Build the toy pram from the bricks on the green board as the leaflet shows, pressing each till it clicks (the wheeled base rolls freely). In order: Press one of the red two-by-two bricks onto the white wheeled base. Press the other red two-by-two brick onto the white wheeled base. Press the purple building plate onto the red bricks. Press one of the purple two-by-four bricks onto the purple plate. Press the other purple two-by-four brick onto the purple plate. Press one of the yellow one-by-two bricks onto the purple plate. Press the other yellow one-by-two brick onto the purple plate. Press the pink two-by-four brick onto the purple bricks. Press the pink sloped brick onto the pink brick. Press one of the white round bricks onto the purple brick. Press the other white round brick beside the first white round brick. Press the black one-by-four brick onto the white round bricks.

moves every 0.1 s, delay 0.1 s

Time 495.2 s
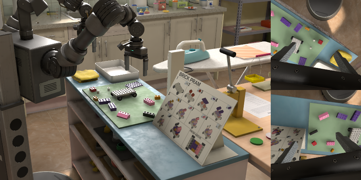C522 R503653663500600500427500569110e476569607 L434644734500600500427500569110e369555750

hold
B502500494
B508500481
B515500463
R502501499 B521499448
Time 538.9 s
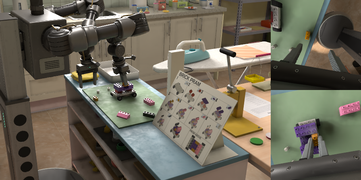C522 R487694731521597514553501415014e504597679 L435692719500600500418500443075e444584765

hold
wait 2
R500504500
R500508500
R499508500
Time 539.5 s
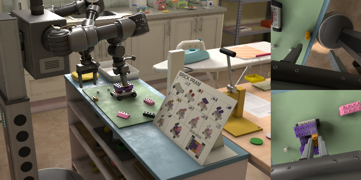C522 R487695731521597514553501415014e504598679 L435692719500600500418500443075e444584765

R499505500
R500503500
R500502500
R500503500
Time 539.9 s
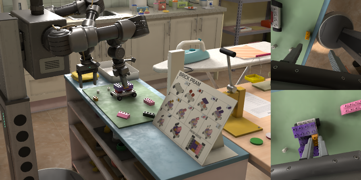C522 R487697731521597514553501415014e504600679 L435692719500600500418500443075e444584765

R500505500e498501504
R500507500
R500508500
hold
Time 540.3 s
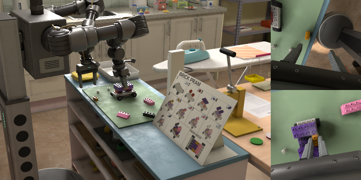C522 R487698731522597514553501415014e504600680 L435692719500600500418500443075e444584765

hold
R500504500
R500501500
hold
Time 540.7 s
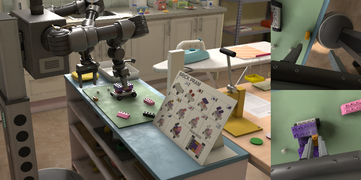C522 R487698731522597514553501415014e504600680 L435693719500600500418500443075e444585765

hold
hold
R500500500499500500529 L500500500500500500460
L500500500500500500460
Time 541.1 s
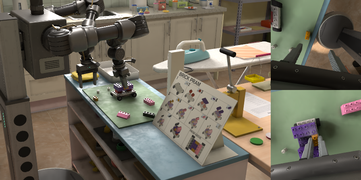C522 R487698731521597514553501415014e504600680 L435692719500600500418500443075e444584765

L500500500500500500460
L501501500500500500469
L505507501
R499497500 L511514503
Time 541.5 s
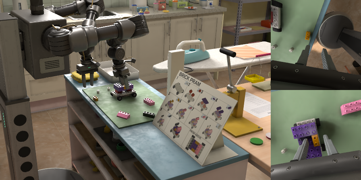C522 R487698731522597514553500415043e504600680 L436693719500600500418500443027e444585765

R500485500500497500500 L518522505e504529513
R503473499500492501500 L521528506e504536515
R513470494498480503500 L517528505e503534510
R522476487496468504500 L511523503e501528508
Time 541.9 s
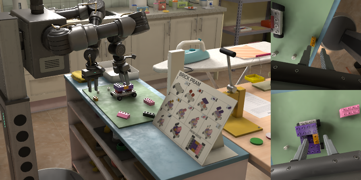C522 R488691730520597515560500420043e504595678 L442702721500600500418500443027e445594769

R528490483495460504500 L506513501
R529506482494458504500 L502505500
R528515483494458503500
R526517484494458502500
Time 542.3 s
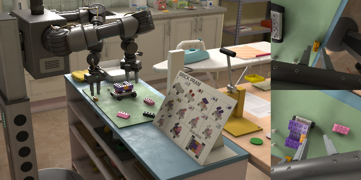C522 R499689724506599514592500462043e510591664 L445707721500600501418500443027e445602771

R526518484493457501500e501503498
R528518483493457500500e499501504
R530520482494459499500
R532523482494461498500e501513503
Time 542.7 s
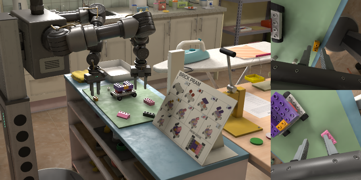C522 R510697717499600506598500520043e511593661 L444707721500600500418500443027e445602771

R527525485495469498500e502520502
R521525488497478498500e503525499
R512516493499488499500e502517498
Re501509498
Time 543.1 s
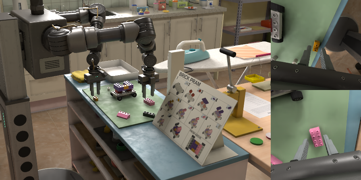C522 R520706712499600500583500555043e511600662 L445707722500600500418500443027e445602771

hold
hold
hold
R500510499 L500510500e500514503
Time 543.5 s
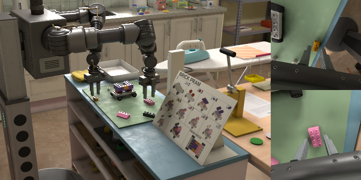C522 R521707712500600500582500557043e512602661 L444707721500600500418500443027e445602771

R500519498 L500519499500501500500
R500519498 L500518500e499526504
R501510500 L501510500
R500504500 L500504500
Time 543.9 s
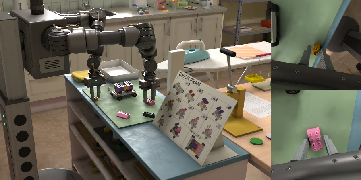C522 R521713711500600500582500557043e512606662 L445713721500600500417500444027e445609772

R499501500
hold
hold
hold
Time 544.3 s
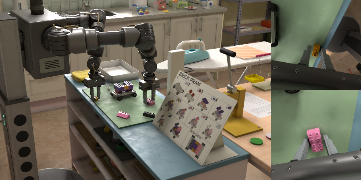C522 R521713711500600500582500557043e512607662 L445713721500600500417500444027e445611772

R500499500500501500475 L500500500500500500473
hold
hold
hold
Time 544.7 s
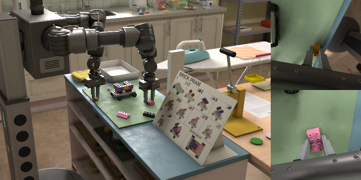C522 R521713711500600500583500556031e512607662 L445713721500600500417500444015e445611772

hold
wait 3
L500488501500498500500
L502474501500494500500
L509459505500480500500
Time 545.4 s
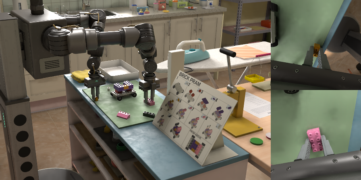C522 R521713711500600500583500556030e512607662 L445712721500600500418500443014e445610772

L517452509500465500500
L528458516500454500500
L537469520500449501500
L543480523500446501500
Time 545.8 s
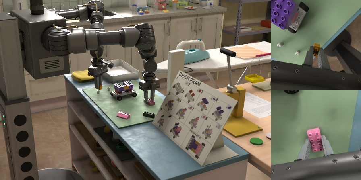C522 R521713711500600500583500556030e512607662 L451695725501600500449501414014e443597778

L545485524500446500500
L547489525500447500500e497493505
L547493525501452500500e500490496
L538502520501466499500e502498494
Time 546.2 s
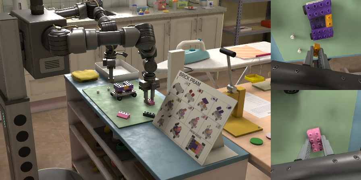C522 R521713711500600500583500556030e512607662 L469688735499600500521500402014e441594783

L526511513501480499500e503509496
L513514507500491499500e503510496
L504511503e501508500
R499500500 L500506500
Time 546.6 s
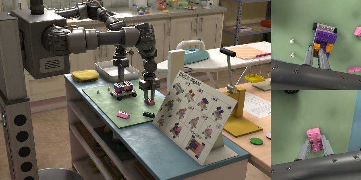C522 R521713711500600500583500556030e512607662 L481690741499600500554500416014e442596780

L499503499
hold
hold
hold
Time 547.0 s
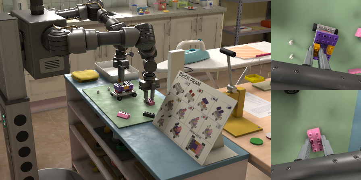C522 R521713711500600500583500556030e512607662 L480692741500600500553500416014e442597781

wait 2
L500500501
L501501501
L501503501
L500504500
L500504500
hold
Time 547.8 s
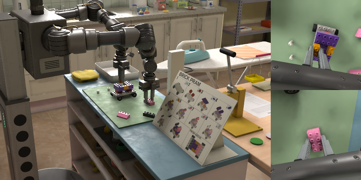C522 R521713711500600500583500556030e512607662 L481693741500600500553500415014e442598780

L500503500
L499503500
hold
L499503500
